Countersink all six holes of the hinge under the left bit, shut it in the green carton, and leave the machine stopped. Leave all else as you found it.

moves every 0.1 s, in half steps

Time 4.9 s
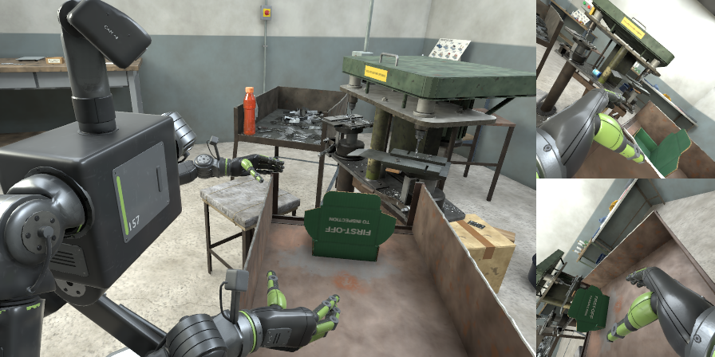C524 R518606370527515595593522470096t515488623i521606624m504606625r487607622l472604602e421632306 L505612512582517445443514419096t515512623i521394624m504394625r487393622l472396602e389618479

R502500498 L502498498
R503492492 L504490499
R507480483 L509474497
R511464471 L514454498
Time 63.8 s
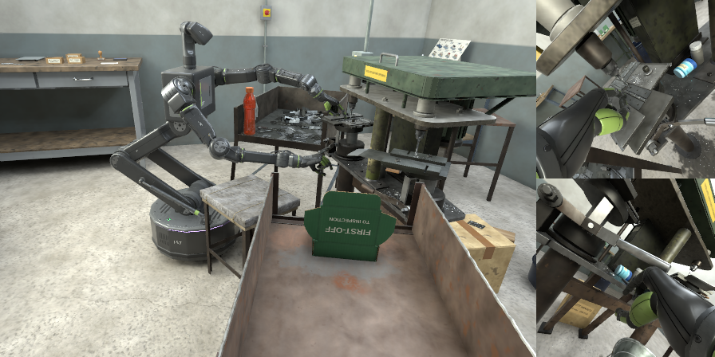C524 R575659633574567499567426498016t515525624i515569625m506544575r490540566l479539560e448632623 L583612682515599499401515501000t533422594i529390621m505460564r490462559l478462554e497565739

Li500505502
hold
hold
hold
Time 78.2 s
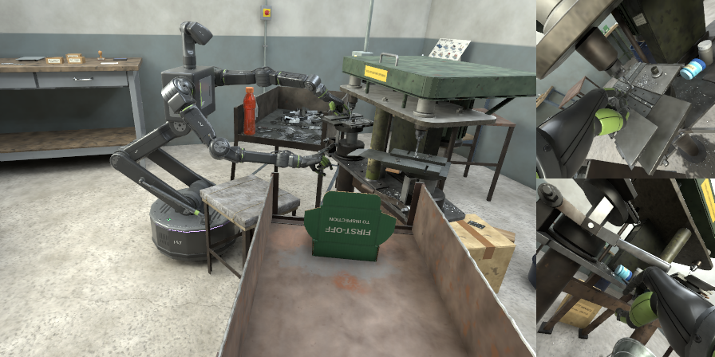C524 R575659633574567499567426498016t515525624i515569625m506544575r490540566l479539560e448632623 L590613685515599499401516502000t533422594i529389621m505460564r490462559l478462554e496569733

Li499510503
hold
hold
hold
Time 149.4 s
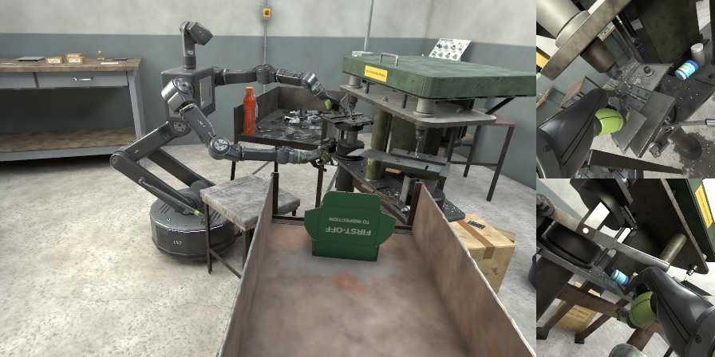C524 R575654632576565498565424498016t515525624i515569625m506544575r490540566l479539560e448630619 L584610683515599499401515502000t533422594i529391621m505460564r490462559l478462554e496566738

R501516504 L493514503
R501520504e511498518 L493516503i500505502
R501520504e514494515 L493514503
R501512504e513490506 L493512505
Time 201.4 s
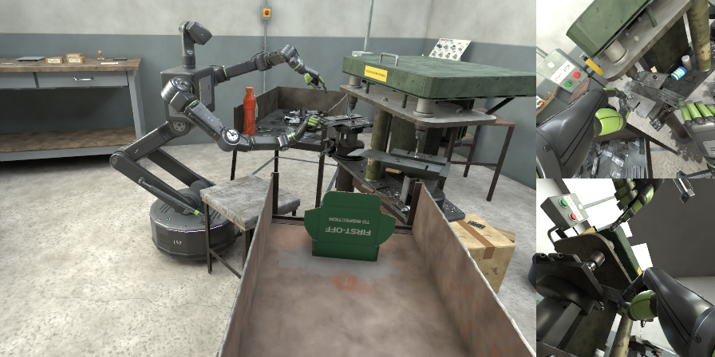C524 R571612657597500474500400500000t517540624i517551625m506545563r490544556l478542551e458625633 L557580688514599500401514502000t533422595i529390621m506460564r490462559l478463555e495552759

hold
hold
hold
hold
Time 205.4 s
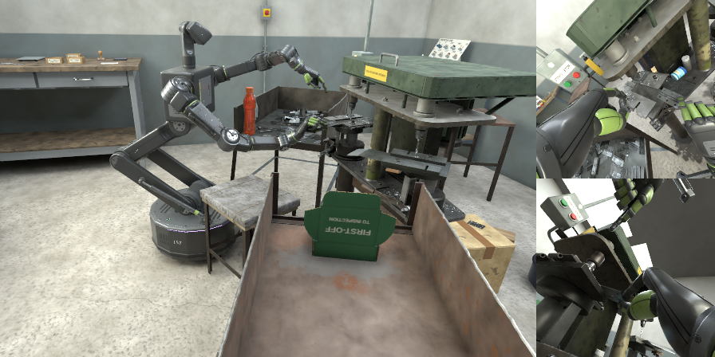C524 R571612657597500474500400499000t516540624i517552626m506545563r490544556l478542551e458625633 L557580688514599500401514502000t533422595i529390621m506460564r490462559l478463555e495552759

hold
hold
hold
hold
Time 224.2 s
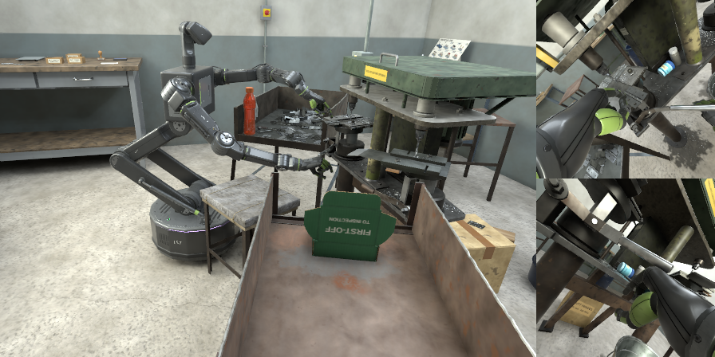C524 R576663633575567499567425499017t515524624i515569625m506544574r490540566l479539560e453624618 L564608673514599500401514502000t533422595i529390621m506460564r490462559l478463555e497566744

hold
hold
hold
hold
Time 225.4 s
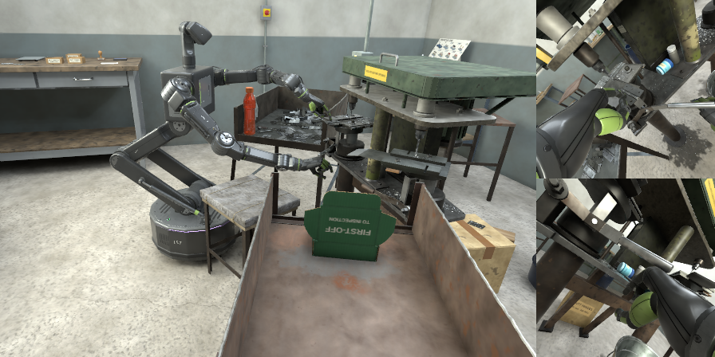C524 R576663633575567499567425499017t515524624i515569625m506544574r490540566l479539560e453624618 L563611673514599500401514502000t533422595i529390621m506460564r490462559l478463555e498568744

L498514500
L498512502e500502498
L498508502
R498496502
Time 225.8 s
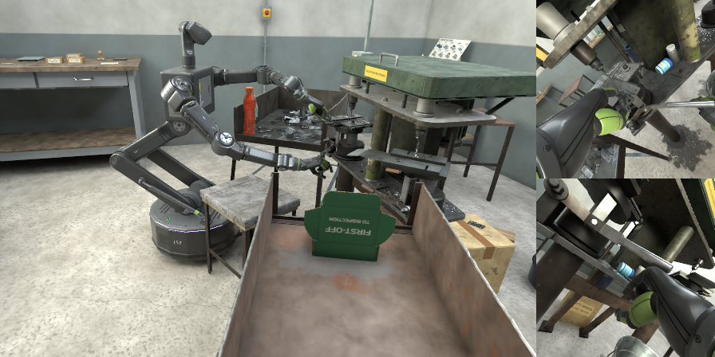C524 R575663633575567499567425499017t515524624i515569625m506544574r490540566l479539560e453624618 L563613672515599499401515502000t533422595i529389621m506460564r490462559l478463555e498568744

R500490502 L500504502
R500484500 L500502502i499502501
R500480500500500500500 L498500502
R500474500 L495498503i499503501
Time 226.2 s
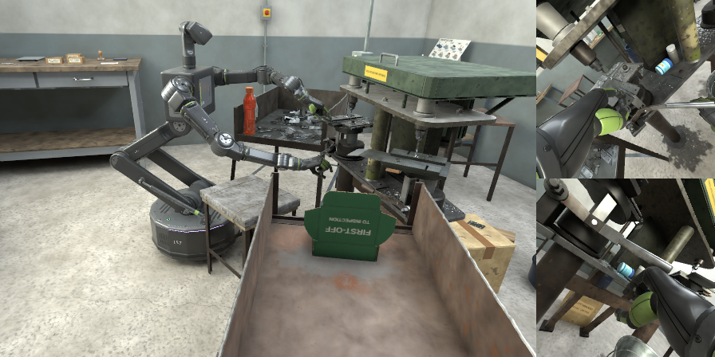C524 R575663633574567499567426499017t515524624i515569625m506544574r490540566l479539560e452625618 L563613672515599499401515502000t533422595i528388621m506460564r490462559l478463555e498568744

R500472500
R502468500 L497498506i500504501
L508498512
L519498520i500503502
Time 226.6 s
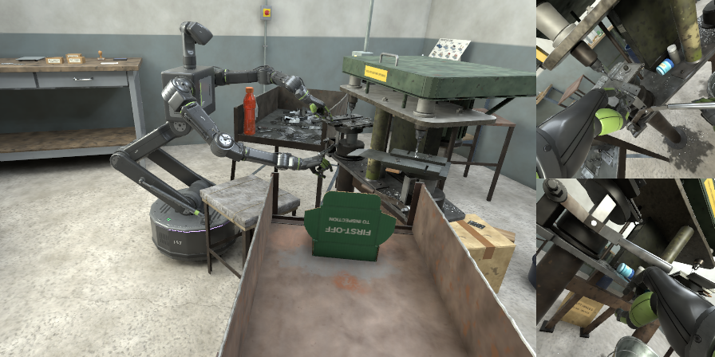C524 R575662633574567499567426498017t515524624i515569625m506544574r490540566l479539560e452625617 L565613673515599499401515502000t533422595i529391621m506460564r490462559l478463555e498568744

L528500525i500503502
L534500528i500502501
L536502529
L536502529
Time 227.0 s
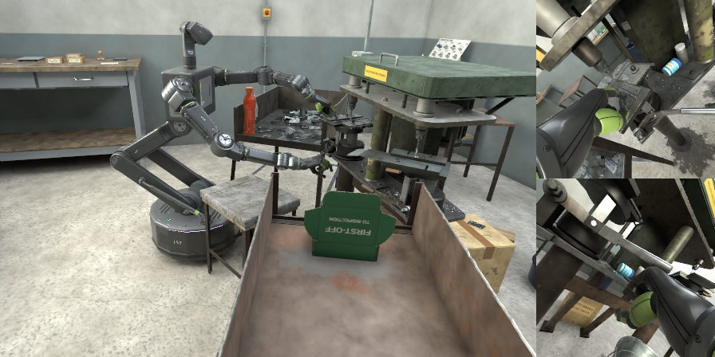C524 R575662633574567499567426498017t515524624i515569625m506544574r490540566l479539560e452625617 L573613678514599499401514502000t533422595i530391622m506460564r490462559l478463555e498569744

L536500529502500500500i499502501
L534500528i498502501
L532500526i498501501
L530500526
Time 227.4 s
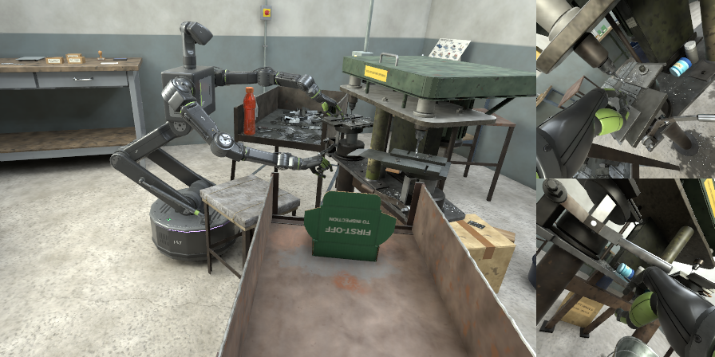C524 R575662633574567499567426498017t515524624i515569625m506544574r490540566l479539560e452625617 L581613682514599500401514503000t533422595i529390622m506460564r490462559l478463555e498570742

L530500526
L528500523i499501500
L525498521i499500500
L519498518
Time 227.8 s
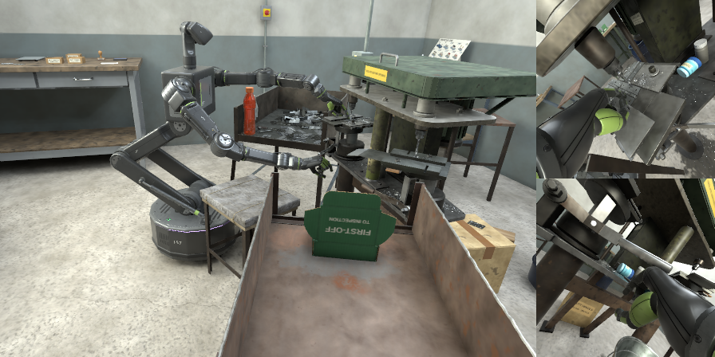C524 R575662633574567499567426498017t515524624i515569625m506544574r490540566l479539560e452625617 L588613685514599500401514503000t533422595i529389621m506460564r490462559l478463555e497571737

L510498514i499502500
L499498508500498500500i499502500
Li499502500
hold
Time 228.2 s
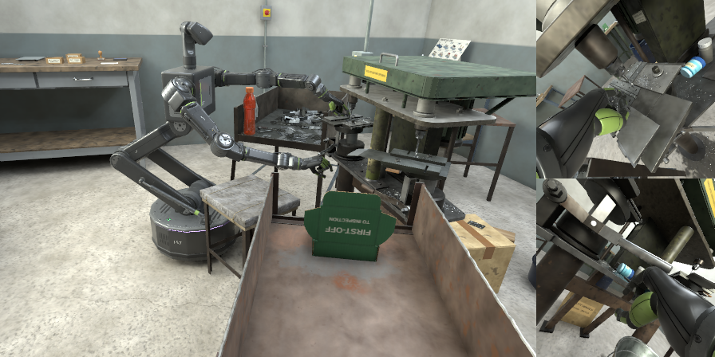C524 R575662633574567499567426498017t515524624i515569625m506544574r490540566l479539560e452625617 L589613686514599500401514502000t533422595i529390621m506460564r490462559l478463555e496571734

L491498505i499502501
Li499503501
hold
Li499503501
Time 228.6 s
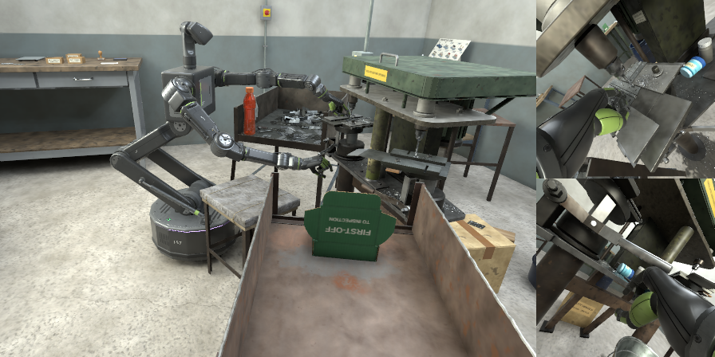C524 R575662633574567499567426498017t515524624i515569625m506544574r490540566l479539560e452625617 L589613686514599500401514502000t533422595i528390621m506460564r490462559l478463555e496571734

hold
Li499504502
hold
Li500503502
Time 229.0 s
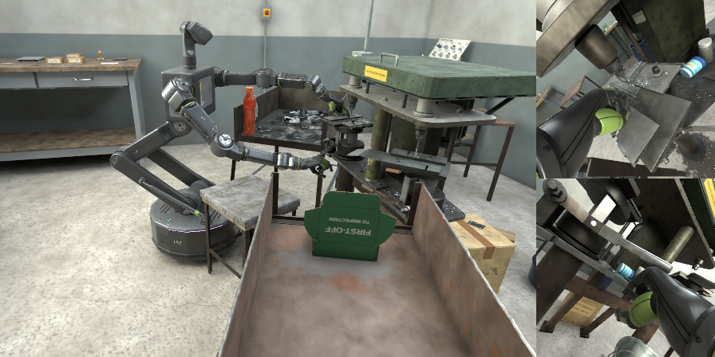C524 R575662633574567499567426498017t515524624i515569625m506544574r490540566l479539560e452625617 L589613686514599500401514502000t533422595i528390621m506460564r490462559l478463555e496571734

hold
hold
Li499502501
Li499503501
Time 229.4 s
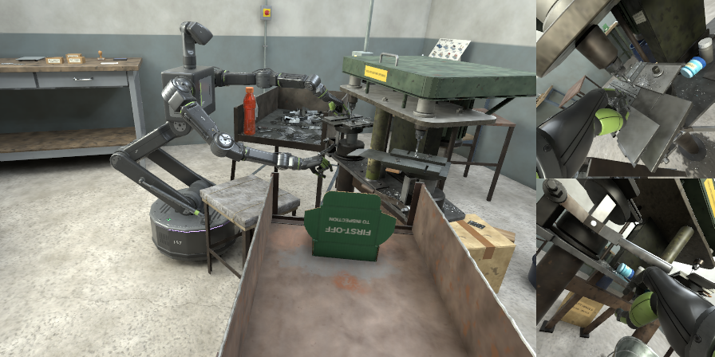C524 R575662633574567499567426498017t515524624i515569625m506544574r490540566l479539560e452625617 L589613686514599500401514502000t533422595i529390622m506460564r490462559l478463555e496571734

hold
hold
Li500501500
hold
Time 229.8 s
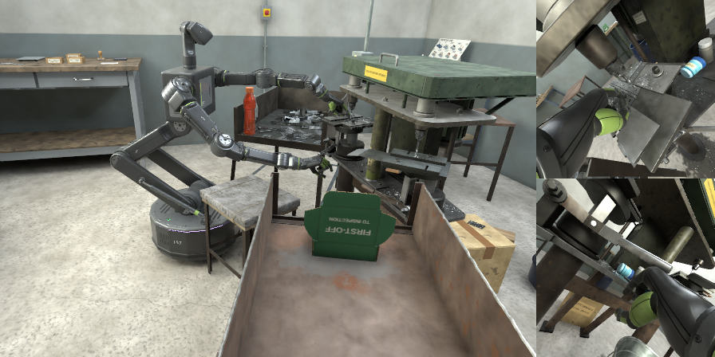C524 R575662633574567499567426498017t515524624i515569625m506544574r490540566l479539560e452625617 L589613686514599500401514502000t533422595i529390621m506460564r490462559l478463555e496571734

Li500502500
hold
hold
Li499502501
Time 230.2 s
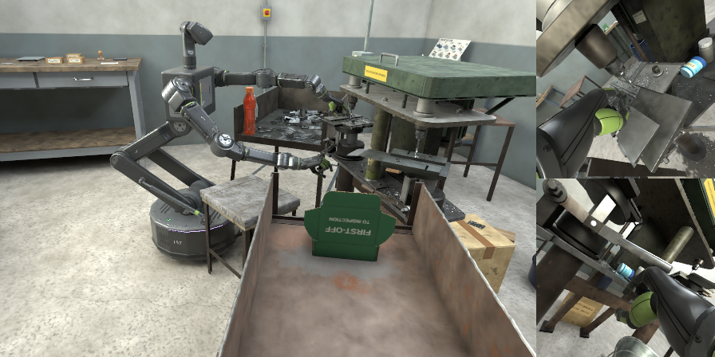C524 R575662633574567499567426498017t515524624i515569625m506544574r490540566l479539560e452625617 L589613686514599500401514502000t533422595i529390621m506460564r490462559l478463555e496571734

Li499503501
hold
hold
hold
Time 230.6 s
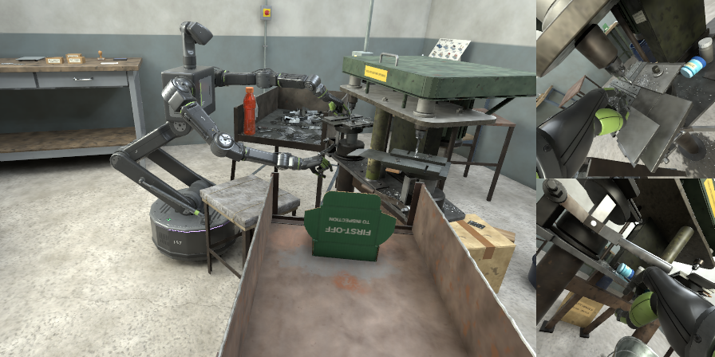C524 R575662633574567499567426498017t515524624i515569625m506544574r490540566l479539560e452625617 L589613686514599500401514502000t533422595i529390621m506460564r490462559l478463555e496571734

Li499503502
hold
hold
hold
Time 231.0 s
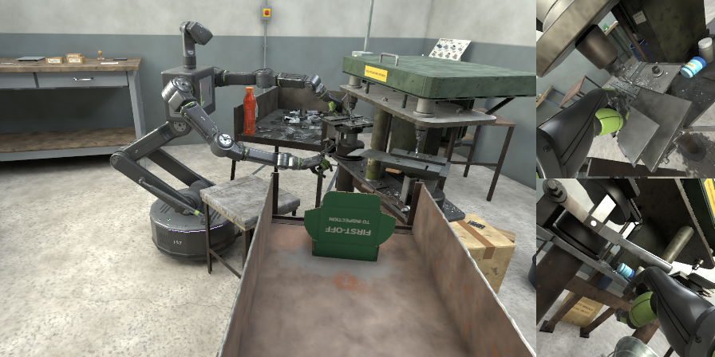C524 R575662633574567499567426498017t515524624i515569625m506544574r490540566l479539560e452625617 L589613686514599500401514502000t533422595i529390622m506460564r490462559l478463555e496571734

hold
Li499502501
hold
Li499502500
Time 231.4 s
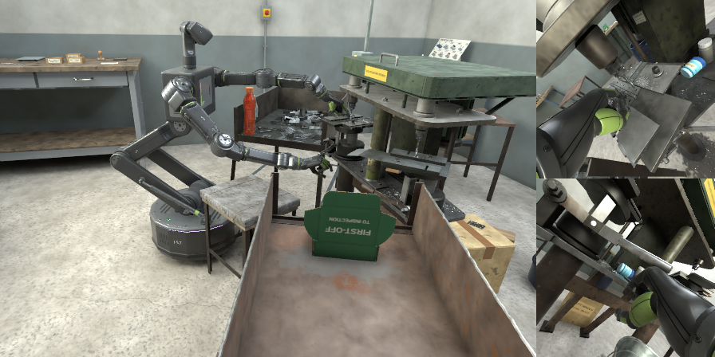C524 R575662633574567499567426498017t515524624i515569625m506544574r490540566l479539560e452625617 L589613686514599500401514502000t533422595i529390622m506460564r490462559l478463555e496571734

Li499501500
Li499502500
hold
hold
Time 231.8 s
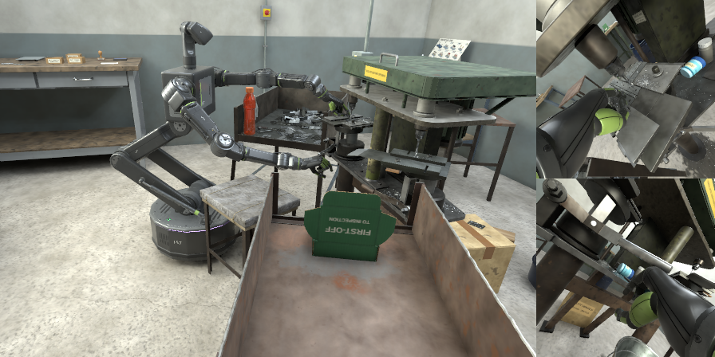C524 R575662633574567499567426498017t515524624i515569625m506544574r490540566l479539560e452625617 L589613686514599500401514502000t533422595i528390621m506460564r490462559l478463555e496571734

Li500503501
hold
hold
hold
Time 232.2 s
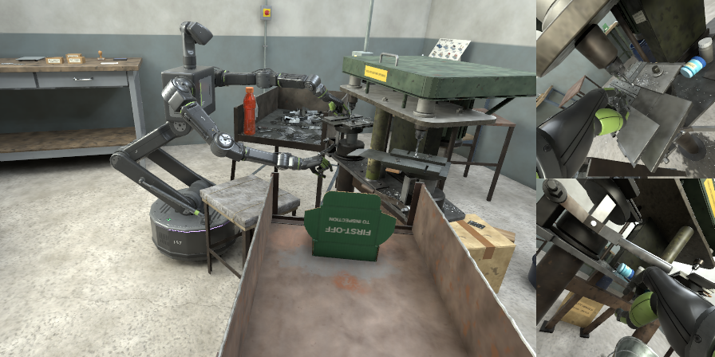C524 R575662633574567499567426498017t515524624i515569625m506544574r490540566l479539560e452625617 L589613686514599500401514502000t533422595i529390621m506460564r490462559l478463555e496571734

L491500505
hold
L491502505
L493500503i499504502
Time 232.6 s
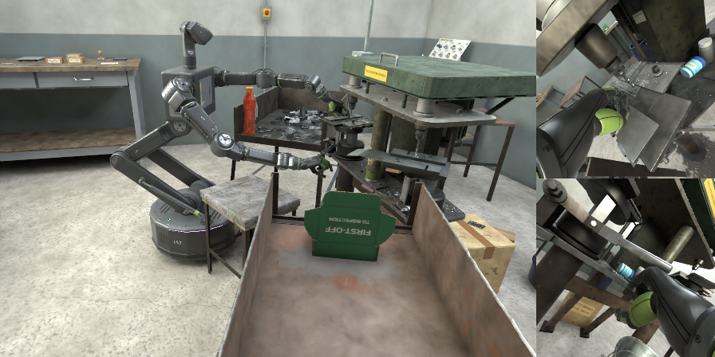C524 R575662633574567499567426498017t515524624i515569625m506544574r490540566l479539560e452625617 L589613686515599500401515502000t533422595i529389621m506460564r490462559l478463555e496572735

L493500503i499504502
hold
hold
R500474500
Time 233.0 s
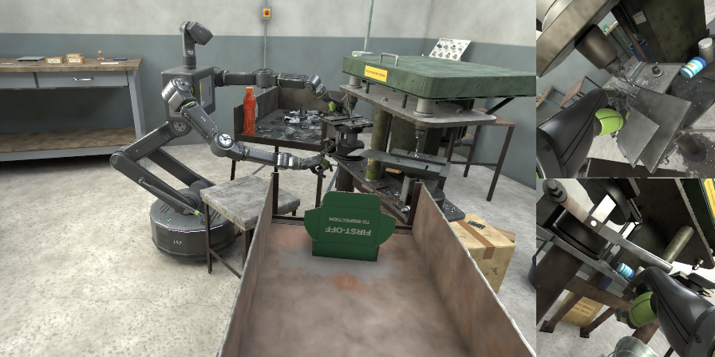C524 R575662633574567499567426498017t515524624i515569625m506544574r490540566l479539560e452625617 L589613686515599500401515502000t533422595i528390621m506460564r490462559l478463555e496572734

R500468500 L491500503
R500462500 L491496503
R502456500 L491494505i500503501
R502454500 L491496505
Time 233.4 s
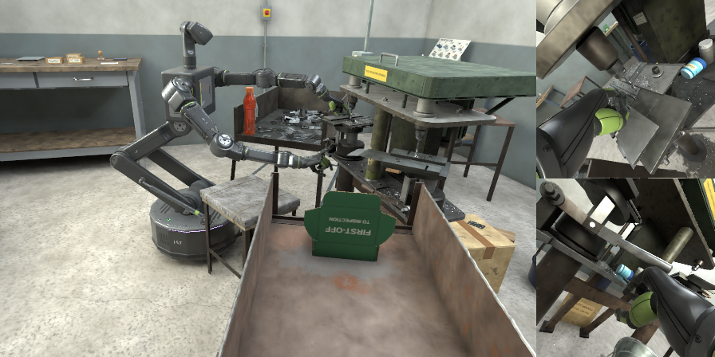C524 R575660633574567499567426498017t515524624i515569625m506544574r490540566l479539560e451625616 L590612686515599500401515502000t533422595i528391622m506460564r490462559l478463555e496571734

R502454500 L491496505
R502458500 L491496505
R502462500 Li501502501
hold
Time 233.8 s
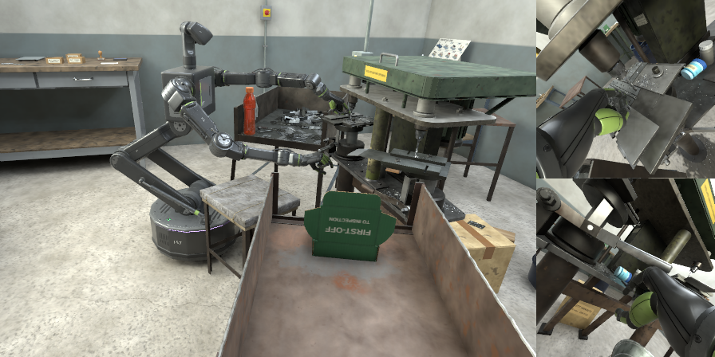C524 R575657633574567499567426498017t515524624i515569625m506544574r490540566l479539560e451624615 L590611686515599500401515502000t533422595i528391622m506460564r490462559l478463555e496571733

hold
hold
hold
hold
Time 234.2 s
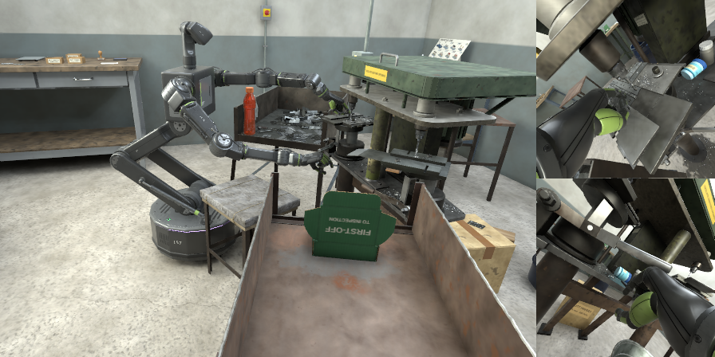C524 R575657633574567499567426498017t515524624i515569625m506544574r490540566l479539560e451624614 L590611686515599500401515501000t533422595i529390622m506460564r490462559l478463555e496571733

hold
hold
hold
Li500502500
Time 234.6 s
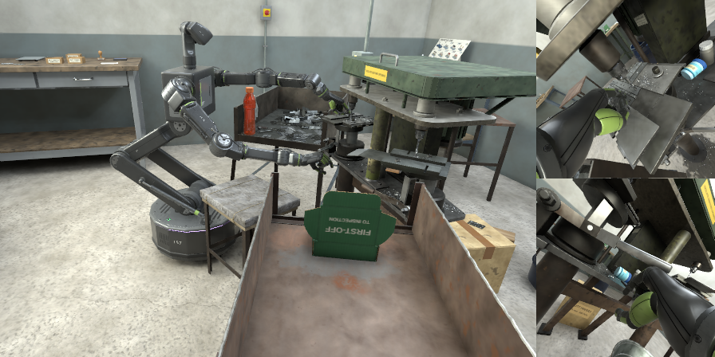C524 R575657633574567499567426498017t515524624i515569625m506544574r490540566l479539560e451624614 L590611686515599500401515501000t533422595i529390622m506460564r490462559l478463555e496571733

hold
hold
hold
Li500503501
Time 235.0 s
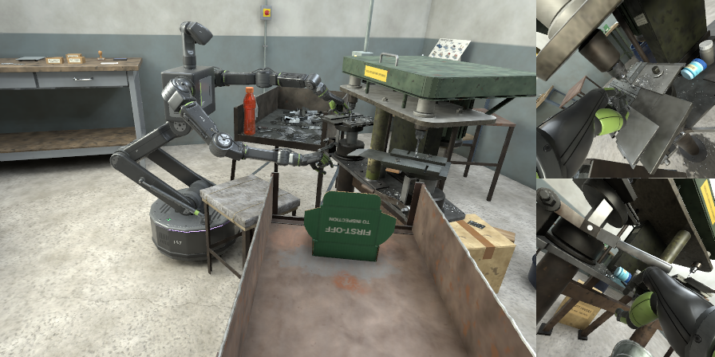C524 R575657633574567499567426498017t515524624i515569625m506544574r490540566l479539560e451624614 L590612686515599500401515501000t533422595i529390621m506460564r490462559l478463555e496571733

Li500504502
hold
hold
Li500503501
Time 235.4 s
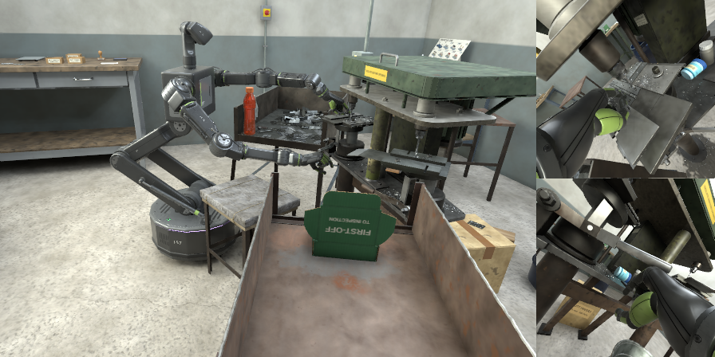C524 R575657633574567499567426498017t515524624i515569625m506544574r490540566l479539560e451624614 L590611686515599500401515501000t533422595i529390621m506460564r490462559l478463555e496571733

hold
hold
hold
hold
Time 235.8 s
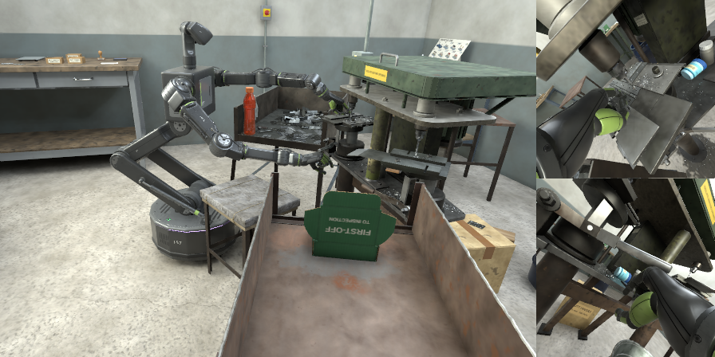C524 R575657633574567499567426498017t515524624i515569625m506544574r490540566l479539560e451624614 L590612686515599500401515501000t533422595i529390621m506460564r490462559l478463555e496571733

hold
hold
hold
Li500503502
